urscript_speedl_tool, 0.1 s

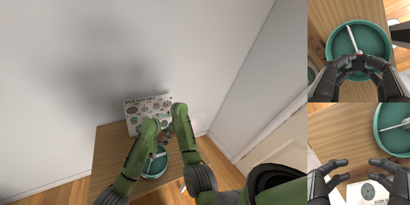R 139 628 419, 0 100 0, -100 0 -4, 42, tips 19 -29 130, 18 29 131, -18 29 131, -18 -29 131. L -14 634 306, 0 100 -1, -7 -1 -100, 9, tips 19 12 145, 18 -13 145, -18 -13 145, -18 14 145. Base. Camera 746, 0 61 79, 100 0 0

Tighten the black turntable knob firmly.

speedl(in_tool([0.000, 0.000, 0.000, 0.00, 0.00, 0.00]), a=5) # right
rq_move(169) # right
set_thumb([0.000, 0.000, 0.000]) # right
set_index([0.000, 0.000, 0.000]) # right
set_middle([0.000, 0.000, 0.000]) # right
set_ring([0.000, 0.000, 0.000]) # right
speedl(in_tool([0.002, 0.005, 0.005, 0.00, 0.03, 2.00]), a=5) # left
rq_move(255) # left
set_thumb([0.000, 0.000, 0.000]) # left
set_index([0.000, 0.000, 0.000]) # left
set_middle([0.000, 0.000, 0.000]) # left
set_ring([0.000, -0.004, -0.012]) # left
set_base([0.000, 0.000, 0.00])
